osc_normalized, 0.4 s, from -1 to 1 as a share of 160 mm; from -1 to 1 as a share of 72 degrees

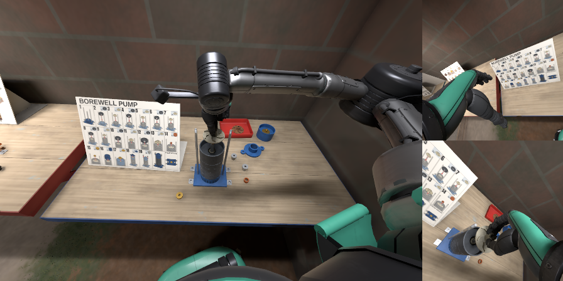R 432 -156 1017, -5 -11 -99, 94 -35 -1, 10, tips 15 34 123, 24 57 125, 6 61 125, -10 42 56, -22 42 51. L 426 247 1210, 0 0 -100, -100 0 0, 96, tips 15 12 123, 21 -106 124, 4 -106 125, -13 -107 122, -28 -104 102. Base. Head -20 40. Camera 129 -29 1309, 64 -26 -72, -34 -94 4

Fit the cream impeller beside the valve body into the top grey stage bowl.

[0.000, -0.002, -0.081, 0.000, 0.000, 0.000, 1.00, 0.000, -0.041, 0.018, -0.002, 0.015, 0.006, 0.002, 0.017, 0.007, 0.002, 0.006, 0.001, 0.000, 0.000, 0.000, 0.000, 0.000, 0.000, 0.000, 0.000, 0.000, -1.00, 0.000, 0.000, 0.000, 0.000, 0.000, 0.000, 0.000, 0.000, 0.000, 0.000, 0.000, 0.000, 0.000, 0.000, 0.000, 0.000, 0.000, 0.000, 0.000, 0.000]
